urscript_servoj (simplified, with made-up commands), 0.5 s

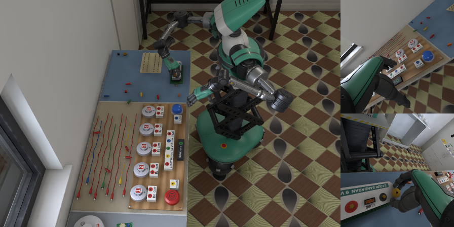R joints 85 41 -77 101 115 -81 -67, 412 -52 69, 0 0 -100, -56 83 0, 29, tips 16 25 124, 24 69 126, 6 70 126, -10 41 59, -22 41 53. L joints 101 110 -61 129 105 -77 7, 359 375 246, 0 0 -100, -97 26 0, 96, tips 15 12 123, 21 -106 124, 4 -106 125, -13 -107 122, -28 -104 102. Torso joints 222. Base. Camera 708 1504 1563, -10 -63 -77, -98 20 -4
right: servoj([1.4799, 0.7211, -1.3382, 1.7674, 1.9992, -1.4103, -1.1665])
right: rq_move(177)
right: set_thumb([0.016, 0.025, 0.124])
right: set_index([0.024, 0.069, 0.126])
right: set_middle([0.006, 0.070, 0.126])
right: set_ring([-0.010, 0.041, 0.059])
right: set_little([-0.022, 0.041, 0.053])
left: servoj([1.7558, 1.9183, -1.0647, 2.2435, 1.8299, -1.3484, 0.1273])
left: rq_move(0)
left: set_thumb([0.015, 0.012, 0.123])
left: set_index([0.021, -0.106, 0.124])
left: set_middle([0.004, -0.106, 0.125])
left: set_ring([-0.013, -0.107, 0.122])
left: set_little([-0.028, -0.104, 0.102])
set_torso([0.222])
set_base([0.000, 0.000, 0.0000])

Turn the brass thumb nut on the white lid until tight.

right: servoj([1.5878, 0.4296, -1.4533, 1.4946, 2.0474, -1.8638, -1.8819])
right: rq_move(175)
right: set_thumb([0.015, 0.025, 0.124])
right: set_middle([0.006, 0.069, 0.126])
right: set_ring([-0.010, 0.041, 0.064])
right: set_little([-0.021, 0.039, 0.060])
left: servoj([1.7564, 1.9177, -1.0630, 2.2457, 1.8303, -1.3502, 0.1304])
set_base([0.000, 0.000, 0.0001])
